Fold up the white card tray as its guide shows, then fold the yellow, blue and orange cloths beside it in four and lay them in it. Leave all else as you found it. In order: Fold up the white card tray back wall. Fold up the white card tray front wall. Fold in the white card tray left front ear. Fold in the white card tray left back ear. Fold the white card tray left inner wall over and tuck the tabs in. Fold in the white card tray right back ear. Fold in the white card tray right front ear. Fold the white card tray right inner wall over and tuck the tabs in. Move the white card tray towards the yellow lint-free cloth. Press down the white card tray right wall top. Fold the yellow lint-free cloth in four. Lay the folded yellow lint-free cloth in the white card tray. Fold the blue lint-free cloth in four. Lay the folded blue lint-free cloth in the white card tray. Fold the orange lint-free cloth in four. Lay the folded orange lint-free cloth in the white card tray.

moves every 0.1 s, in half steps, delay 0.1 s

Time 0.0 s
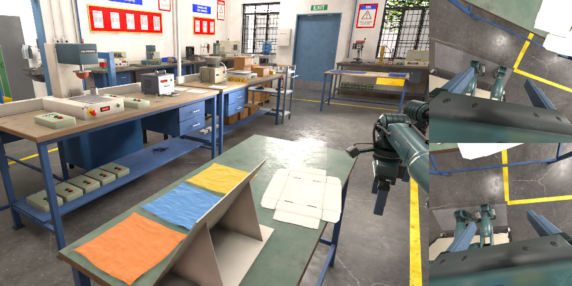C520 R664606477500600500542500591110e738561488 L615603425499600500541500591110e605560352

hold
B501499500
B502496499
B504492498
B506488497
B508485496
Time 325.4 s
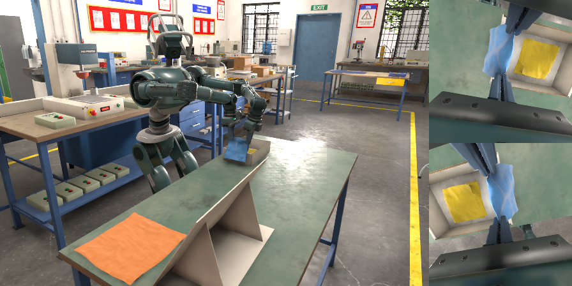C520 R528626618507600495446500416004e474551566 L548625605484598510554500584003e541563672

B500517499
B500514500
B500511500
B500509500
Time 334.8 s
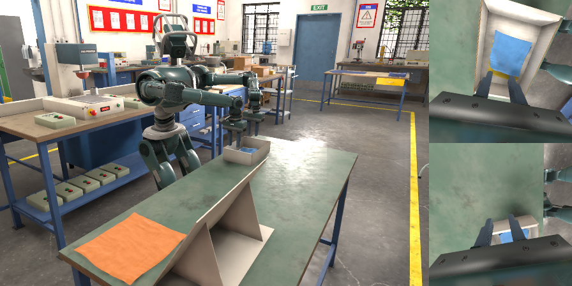C520 R528624589500600500416500554034e461552559 L556623634500600500416500554034e557557708

B500492500
B500490500
B500488500
B500486500
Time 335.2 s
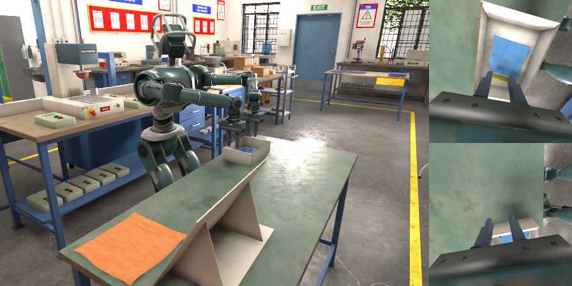C520 R526624586500600500416500554034e459552556 L555623631500600500416500554034e555557705

B500485500
B500483500
B500482499
B500480499
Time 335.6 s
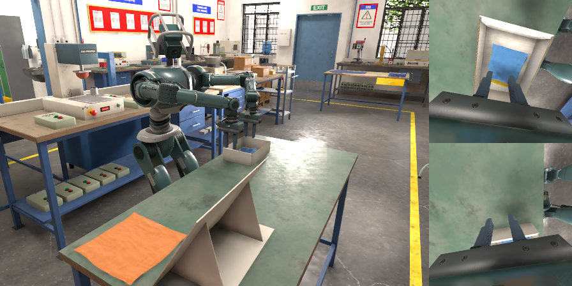C520 R523624581500600500416500554034e456552550 L551623626500600500416500554034e552557700

B500478500
B501476500
B501475500
B500474500
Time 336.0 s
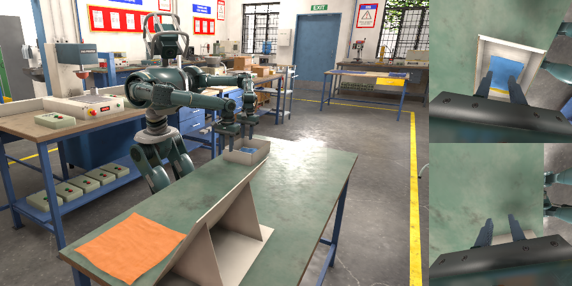C520 R518624573500600500416500554034e451552542 L546623618500600500416500554034e547557692

B500473500
B500471499
B500469499
B500468500
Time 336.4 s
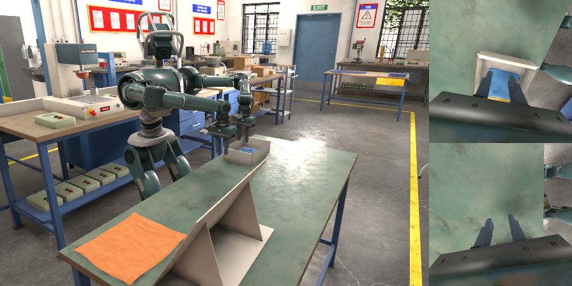C520 R512624563500600500416500554034e445552532 L540623608500600500416500554034e541557682

B500467500
B500466500
B500465499
B501464499
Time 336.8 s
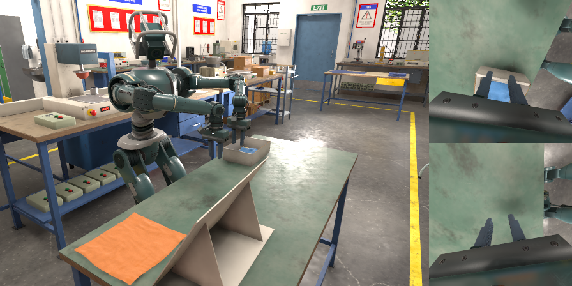C520 R504624551500600500416500555034e437552520 L533623596500600500416500554034e534557670

B501464499
B500463500
B500462500
B500461500
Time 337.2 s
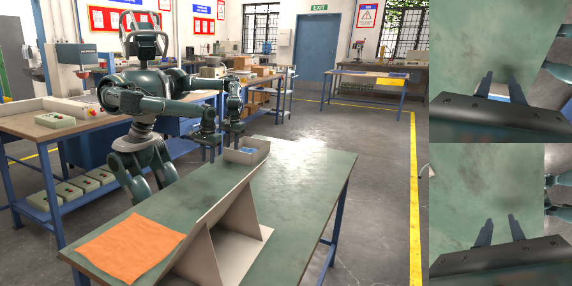C520 R496624537500600500416500555034e428552507 L524623582500600500416500555034e525557656

B500460499
B500459499
B501459500
B501459500
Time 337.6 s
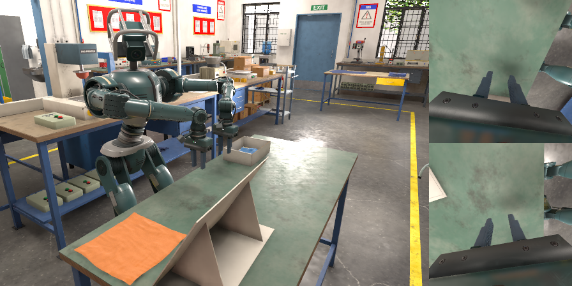C520 R486624523500600500416500555034e419552493 L515623567500600500416500555034e516557641

R500500500 B500459499
B500459499
B500459500
B500458500
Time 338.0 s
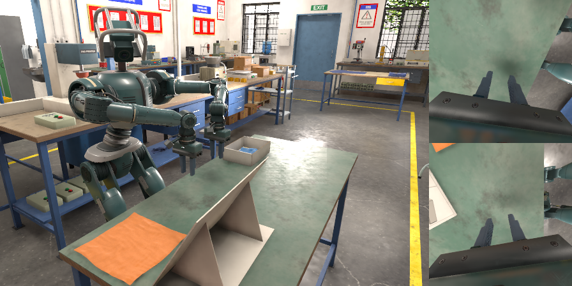C520 R477624508500600500416500555034e410552478 L506623552500600500416500555034e507557626

B500458499
B500459499
B501459500
L500500500 B501459500
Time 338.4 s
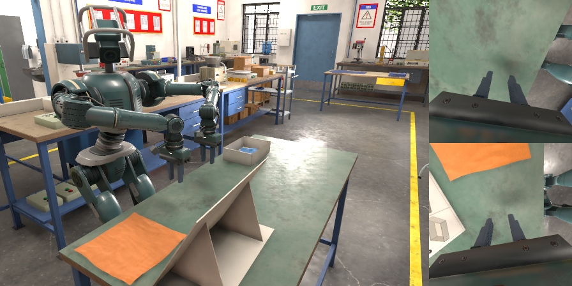C520 R467624492500600500417500555034e400552462 L496623537500600500417500555034e498557611

B500459500
B500460499
B500460499
B500461499
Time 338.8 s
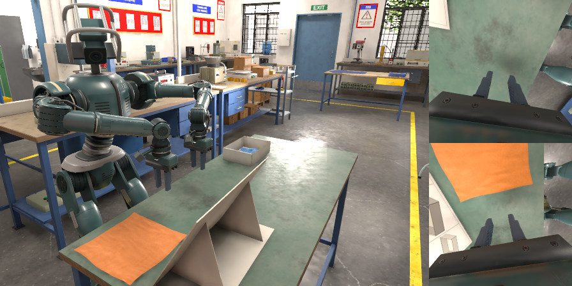C520 R458624477500600500417500555034e390552448 L487623522500600500417500555034e488557596

B500462500
B501463500
B501463500
B500464499
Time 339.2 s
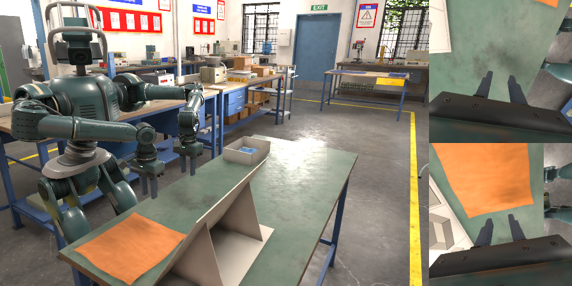C520 R449624463500600500417500555034e382552434 L478623508500600500417500555034e480557582

B500465499
B500467500
B500468500
B500469500
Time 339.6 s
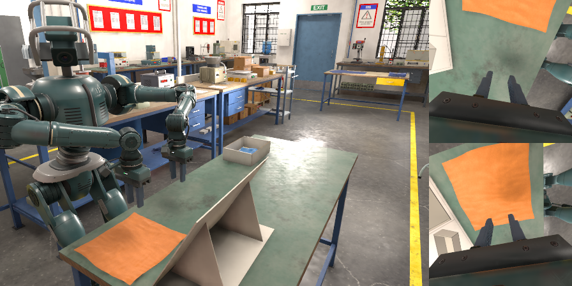C520 R441624450500600500417500555034e373552421 L470623495500600500417500555034e472557569

B500469499
B500471499
B500472500
B501474500
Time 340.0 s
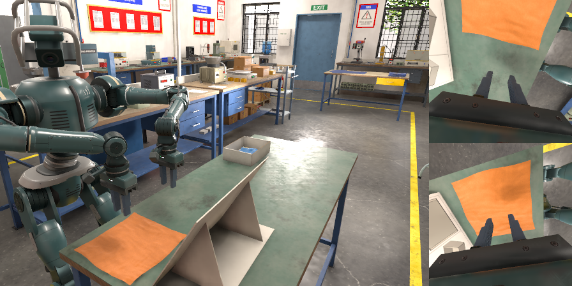C520 R433624439500600500417500556034e366552410 L463623484500600500417500555034e464557558

B501476500
B500477500
B500478500
B500480500
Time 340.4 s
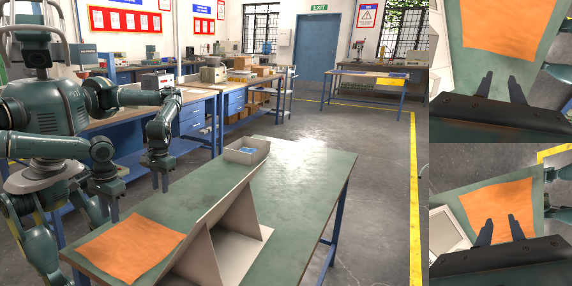C520 R428624430500600500417500556034e360552401 L457623475500600500417500555034e459557549

B500482499
B500484499
B500485500
B500487500
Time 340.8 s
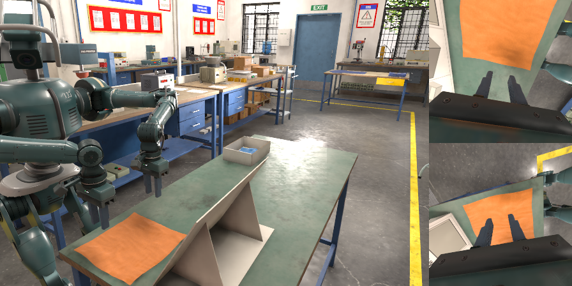C520 R423624423500600500417500556034e356552394 L453623468500600500417500556034e455557542

B500488500
B500490500
B500492500
B500495500
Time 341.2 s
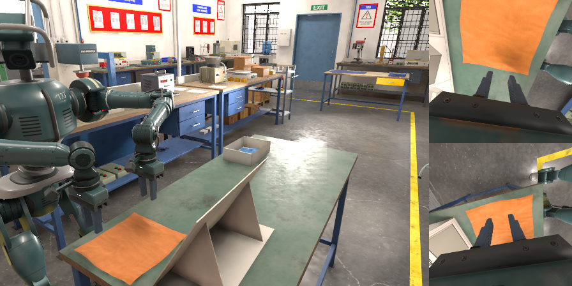C520 R421624419500600500417500556034e353552390 L450623463500600500417500556034e452557537

B500496500
hold
hold
hold
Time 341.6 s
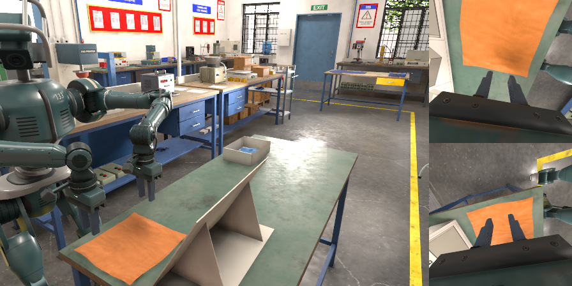C520 R420624418500600500417500556034e352552388 L449623462500600500417500556034e451557536

hold
hold
hold
R505524504 L505524504
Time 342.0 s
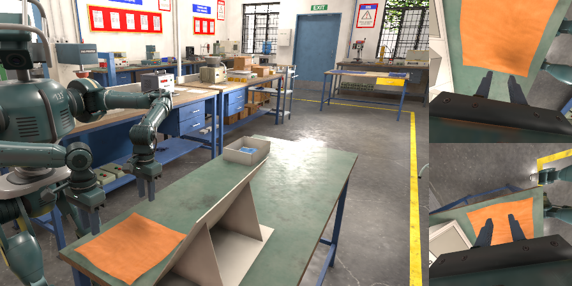C520 R420624418500600500417500556034e352552388 L449623462500600500417500556034e451557536

R513548506500498500500 L512548508500498500500
R515560506 L516562511
R515558506 L516560511500498500500
R514558508500498500500 L512558510
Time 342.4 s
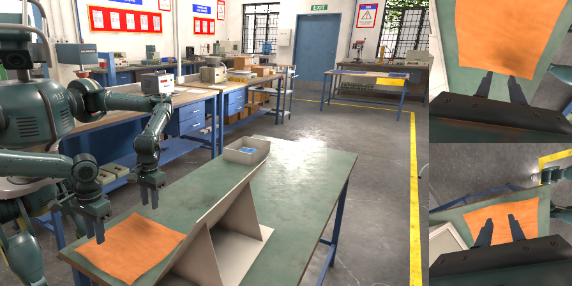C520 R422634419500600500416500555034e355556390 L451633464500600500416500555034e451561536

R515560506 L512560510500498500500
R509564505 L509564507e497528497
R502566501 L503566503e496524493
R500552500 L500552500e495522488
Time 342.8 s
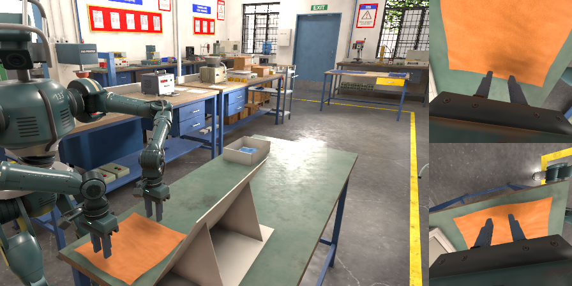C520 R424647420500600500416500554034e359564393 L453646465500600500416500554034e450568536

R500534500 L498534499
R500520500 L501518498
R500514500 L500514500
R502506501 L500508500
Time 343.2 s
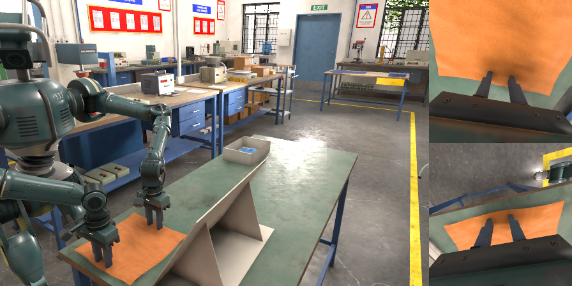C520 R424654420500600500416500554034e360568394 L453653465500600500416500554034e449571535

R500506500
hold
R500506500500500500493 L500506500499500502493
hold
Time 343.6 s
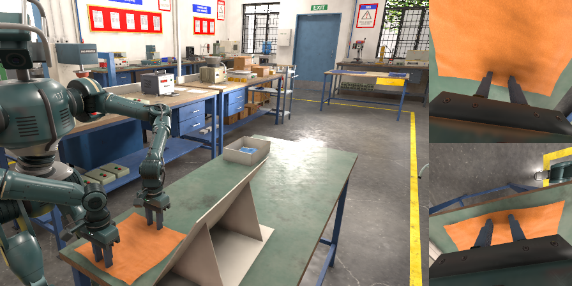C520 R424654420500600500416500554034e360568394 L453653465501600500416501554034e449572535

L499506502502500501490
L499506502502500501500
L499506502500500500509
L499506502499500502500
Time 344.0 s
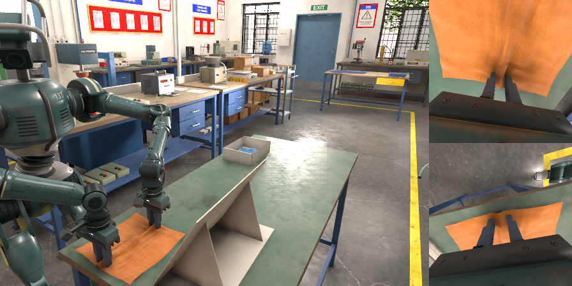C520 R424654420500600500416500554027e360569394 L453653465501600500416501554019e449572535

hold
R500506500500500500503
R500506500500500500496 L500506500502500501494
hold
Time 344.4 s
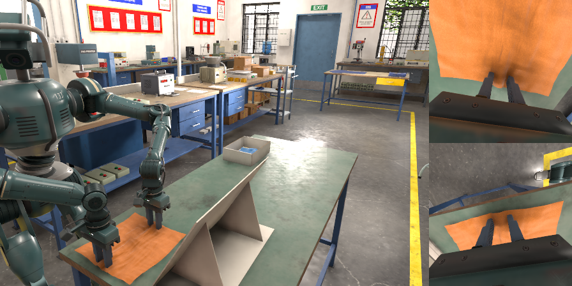C520 R424654420500600500416500554029e360569394 L453653465500600500416500554028e449572535

L499508502
L499508502
R500508500500500500494 L499508502499500502495
hold
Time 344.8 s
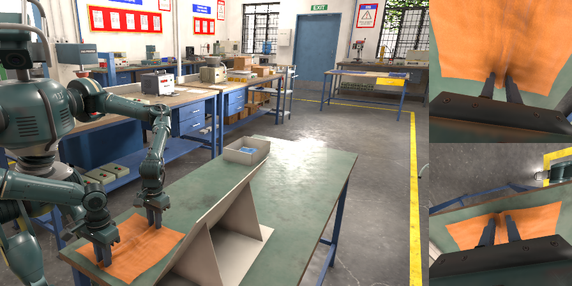C520 R424654420500600500416500554019e360569394 L453653465501600500416500554019e449572535

R498506499 L499506502
hold
hold
R500506500500500500495 L499506502502500501495
hold
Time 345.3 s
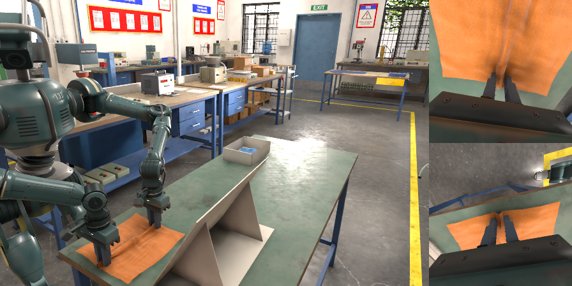C520 R424654420500600500416500554013e360568394 L453653465500600500416500554014e449572535

hold
hold
R499506498500500500497 L499506502500500500496
R499506498500500500497
hold
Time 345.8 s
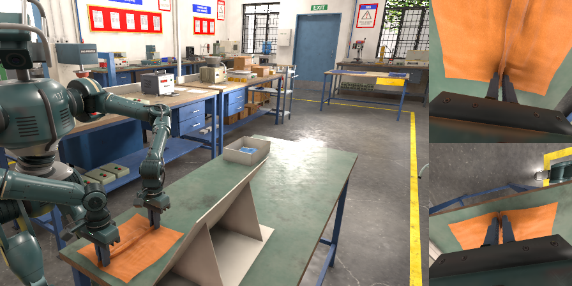C520 R424654420500600500416500554009e360568394 L453653465501600500416501554008e449572535

hold
R500506500500500500497 L499506502501500502497
hold
R500506500500500500504 L499506502500500500505
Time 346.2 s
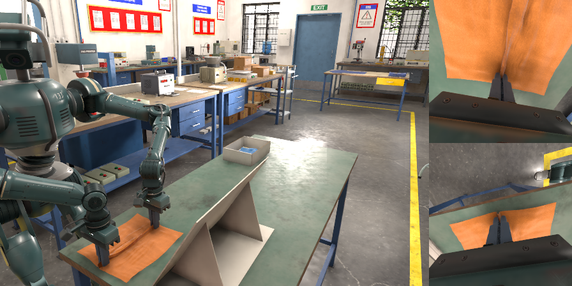C520 R424654420500600500416501554003e360568394 L453653465500600500416500554002e449572535

L499506502500500500500
hold
R498506499502500501497 L500506500501500502497
hold
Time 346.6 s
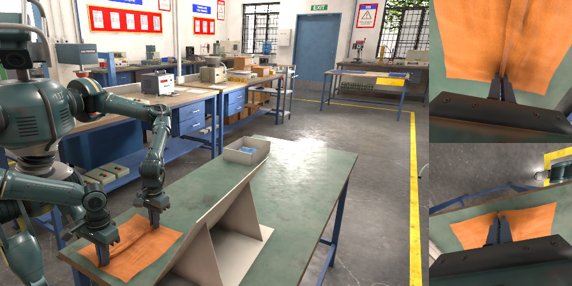C520 R424654420500600500416501554003e360568394 L453653465500600500416500554004e449572535

R500504500 L499504502500500500500
hold
hold
R498504499500500500504 L500504500502500501504
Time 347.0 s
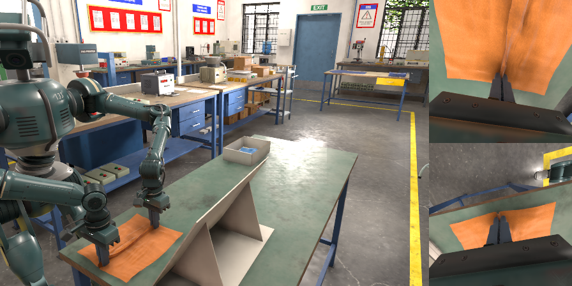C520 R424654420500600500416500554002e360569394 L453653465500600500416501554002e449572535

hold
hold
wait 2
R498496499 L499496502
R498486499 L499488502
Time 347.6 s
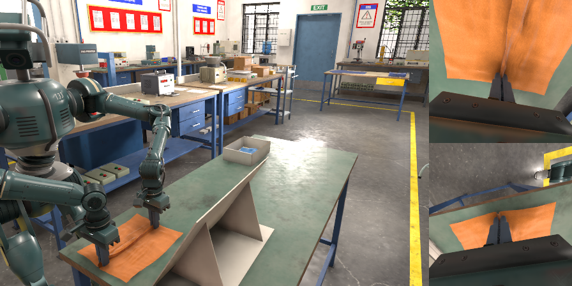C520 R424654420501600500416500554002e360569394 L453653465500600500416500554002e449572535

R498472499 L499472502
R498460501 L497460503
R492452506 L494452507
R488446511 L490446512
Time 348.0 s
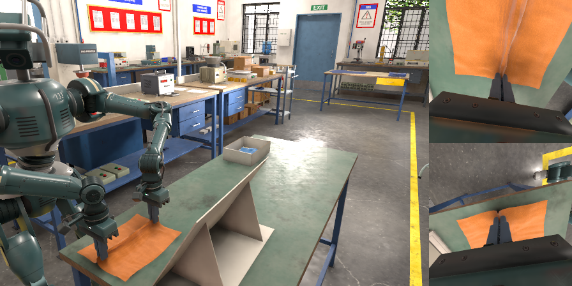C520 R424647420501600500416500554002e359566393 L453647466500600500416500554002e450569536

R484444518499500502500 L486442519
R481442524 L483442524e506464529
R475444530 L477444531e506462537
R470446533e488464492 L471446535
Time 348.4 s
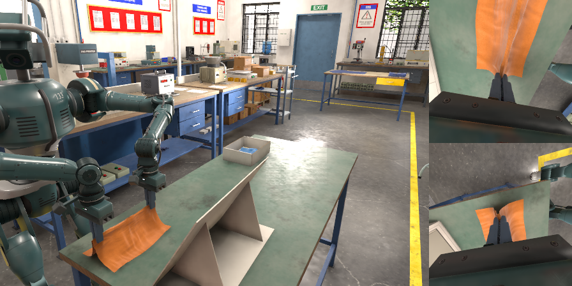C520 R420635425500600500416500554002e357559391 L449634470500600500416500554002e452563541

R462452537e489462495 L466452540
R459460540500498500500 L461458543500498500500
R452472545 L453470547
R446474545 L449474548
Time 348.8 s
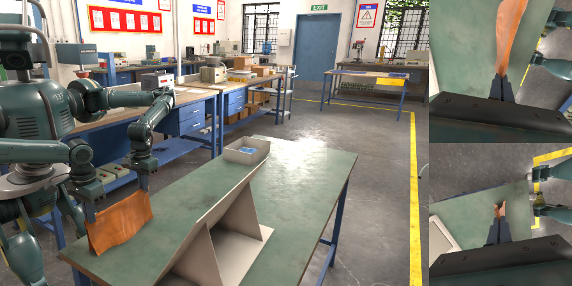C520 R412625433501600500415500553002e354552389 L441624478500600499415501553002e452557550

R437486545499500502500 L441484548
R441494539 L442494544
R462498524 L463500529
R485500508
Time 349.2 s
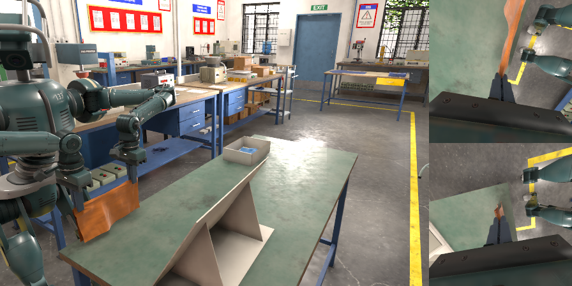C520 R401622442501600500415500553002e351549388 L429621488500600499416501554002e452555558

hold
hold
hold
hold
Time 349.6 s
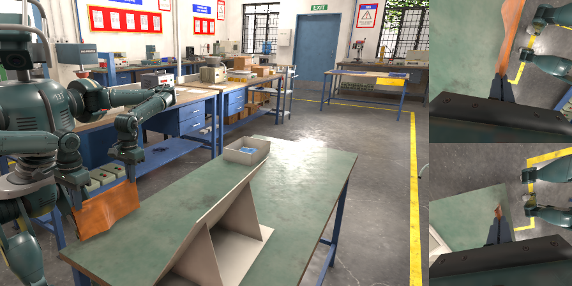C520 R400622443500600500415500553002e351549388 L429621488500600499415500553002e452555559

hold
hold
hold
hold
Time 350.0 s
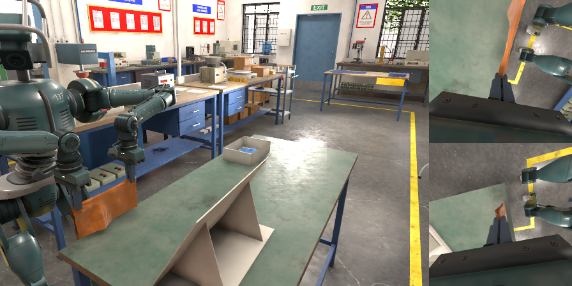C520 R400622443500600500415500553002e351549388 L429621488500600500415500553002e452555559

hold
hold
hold
hold
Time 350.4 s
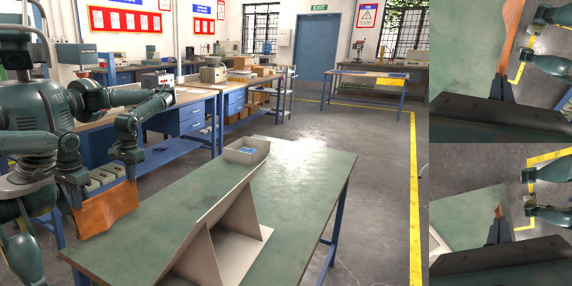C520 R400622443500600500415500553002e351549388 L429621488500600500415500553002e452555559

hold
hold
hold
hold
